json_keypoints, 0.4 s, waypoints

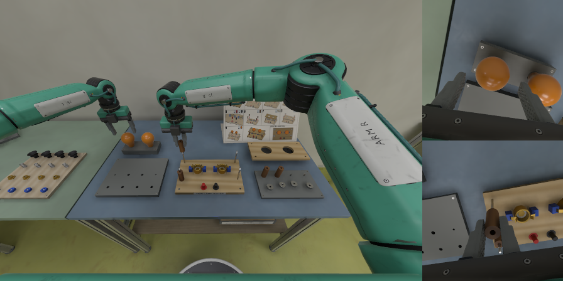R 566 128 148, 0 0 -100, 1 -100 0, 21. L 668 419 129, -1 0 -100, 17 -99 0, 79. Base. Head 0 42. Camera 140 3 552, 74 0 -67, 0 -100 0
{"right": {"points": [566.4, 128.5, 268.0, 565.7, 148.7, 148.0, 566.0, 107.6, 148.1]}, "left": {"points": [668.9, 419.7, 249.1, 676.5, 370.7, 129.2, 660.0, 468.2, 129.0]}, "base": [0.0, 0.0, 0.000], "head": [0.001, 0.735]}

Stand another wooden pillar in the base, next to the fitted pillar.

{"right": {"points": [566.0, 128.8, 230.4, 565.6, 145.0, 110.4, 565.8, 112.1, 110.4]}, "left": {"points": [668.7, 419.5, 249.3, 676.4, 370.6, 129.3, 659.9, 468.1, 129.3]}, "head": [-0.002, 0.734]}
